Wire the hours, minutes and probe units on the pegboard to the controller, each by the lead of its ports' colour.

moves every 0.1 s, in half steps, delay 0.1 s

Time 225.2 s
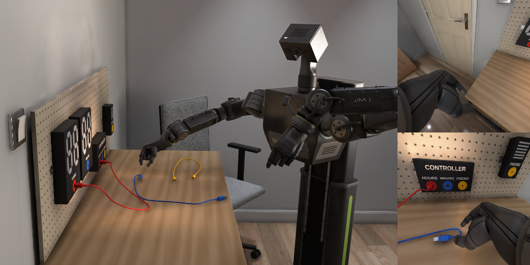C514 R447644706473581449411500546012t513522604i513557605m505536562r491534555l482533550e541594760 L554588548468584545549474583013t512479604i513443605m506464562r492466555l482468550e655542539

Re530604462
Re529608452
Re526610437
R502500498500496502500t500501500i500498500e519586445
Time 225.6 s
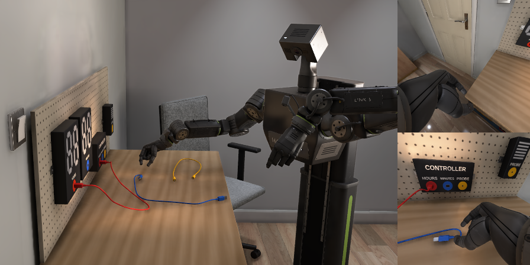C514 R447644706473581448411500546012t513522604i513557605m505536562r491534555l482533550e546611754 L554588548468584545549474583013t512479604i513443605m506464562r492466555l482468550e655543540

R500502496504488508500t500506499i501493499m500500499r500500499l500500499e514542473
R500504496507478514500t500501500i500498500m500501500r501500500l501500500
R500506496509468523500i500501500r500500501l500500501
R500506494508464527500r500500501l500500501
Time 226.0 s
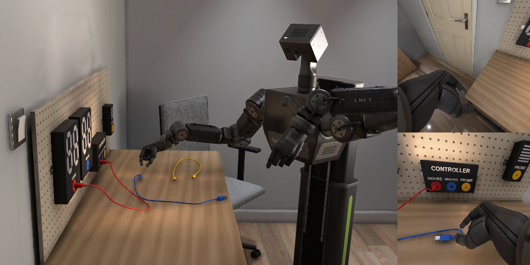C514 R447644705473581448409495541007t513525604i513552605m505536562r492534555l482533549e549621748 L554589548468584545549474583013t512479604i513443605m506464562r492466555l482468550e655543539

R500508492506462528500
R499510488506462528500
R497514486504460528500e484446531
R492514496506470526500e496500500
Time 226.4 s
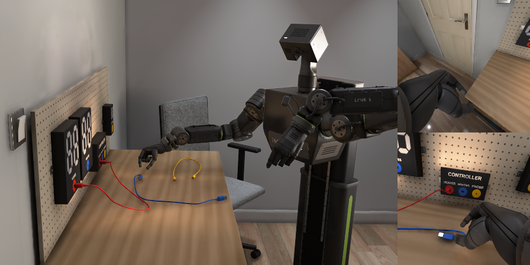C514 R446646703472579445404477516011t513523604i513555605m505537562r492534556l482533550e550616752 L554588548468584545549474583013t512479604i513443605m506464562r492466555l482468550e655543539

R493522490503478518500e514596433
R493526478499482514500e515612419
R496530468e505588426
R494528474e495552448
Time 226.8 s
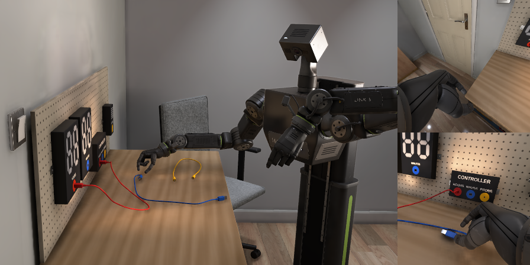C514 R445650700471576442406466502011t513523604i513555605m505537562r492534556l482533550e551624746 L554588548468584545549474583013t512479604i513443605m506464562r492466555l482468550e655543540

R495524484e497540458
R495518490e496528470
R498510494e497514484
Re498506492
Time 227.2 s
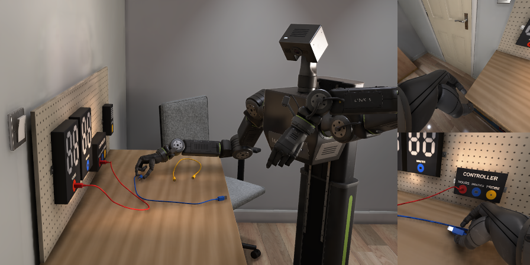C514 R444654697472576441406465500011t513523604i513555605m505537562r492534556l482533550e551632738 L554589548468584545549474583013t512479604i513443605m506464562r492466555l482468550e655543540

R500502502
R500502502
hold
Rt498499501
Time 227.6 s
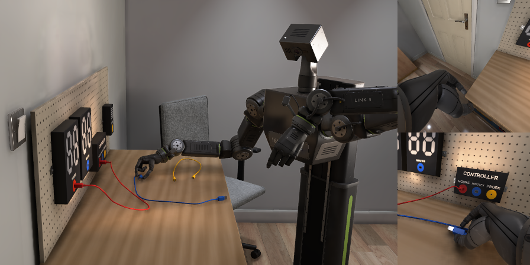C514 R443654697472576441406465500010t514524604i513555605m505537562r492534556l482533550e550632737 L554588548468584545549474583013t512479604i513443605m506464562r492466555l482468550e655543540

hold
Rt498498501
Rt497498500
hold
Rt497497500
Rt498500500i500499500
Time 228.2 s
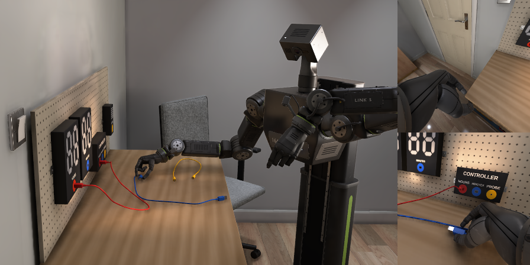C514 R444654697472576441406465500010t514524605i513555605m505537562r492534556l482533550e550632737 L554588548468584545549474583013t512479604i513443605m506464562r492466555l482468550e655543539

Rt498504500i500495500
Rt499504500
Rt499504500i500495500
Rt499504500i500495500
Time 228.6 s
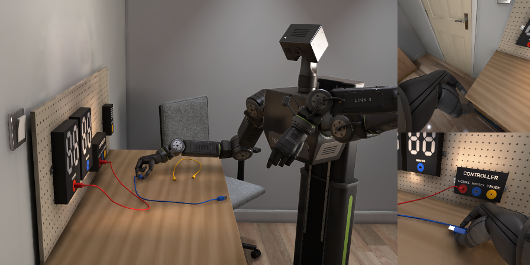C514 R443655697472576441406465500005t514527604i513552605m505537562r492534556l482533550e550632737 L554588548468584545549474583013t512479604i513443605m506464562r492466555l482468550e655543539

Rt499504500i501495500
Rt499504498i501495498r500500499l500500499
Rt500510496i502489495m500500497r500500497l500500498
Rt500509497i501490496l501500498
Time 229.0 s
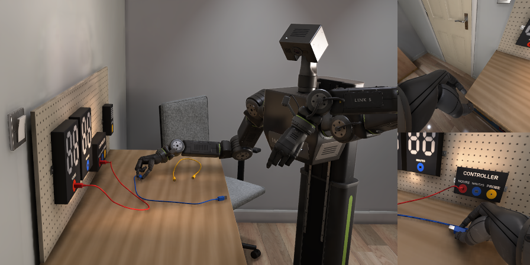C514 R443655697472576441406465500002t513529605i513550606m505537562r492534556l482533550e550632737 L554588548468584545549474583013t512479604i513443605m506464562r492466555l482468550e655543540

R502496500t500506498i501494498l501500498
R502490500m500500497r500500498l501500498
R502482500r500500498e497488512
R502474502m500500497r500500498l500500498e495482520
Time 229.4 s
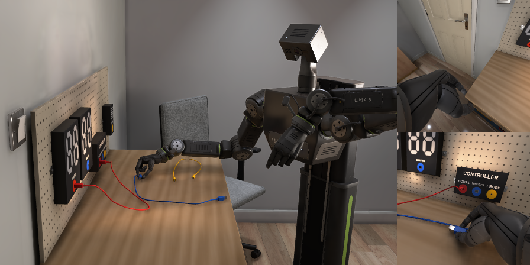C514 R443654697472576441406465500002t513529604i513549605m505537559r492534553l483533548e550632737 L554588548468584545549474583013t512479604i513443605m506464562r492466555l482468550e655543540

R502466500e494472530
R502460500t501506498m500500498r500500498l500500498e492466534
R502462500e492466532
R502468500m500500498r500501498l500501499e492470528
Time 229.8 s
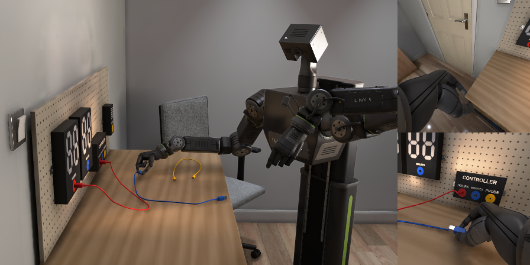C514 R443649697472576441406465500002t513529604i513549605m506537556r492534551l482533546e549628742 L554588548468584545549474583013t512479604i513443605m506464562r492466555l482468550e655543540

R502476500e495474522
R502482500e495478518
hold
hold
